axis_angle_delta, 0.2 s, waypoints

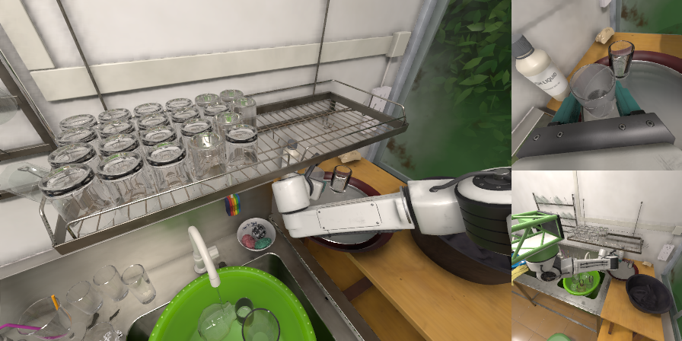R 999 -146 542, 60 -64 -49, -73 -68 0, 60. Base. Head -15 38. Camera 526 172 1010, 76 -21 -62, -26 -97 0

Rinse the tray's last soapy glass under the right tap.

position: -3.8 4.0 0.3; rotation: -0.42 -0.10 -0.90 0.2; gripper: 5.0
base: 0.0 0.0 0.0
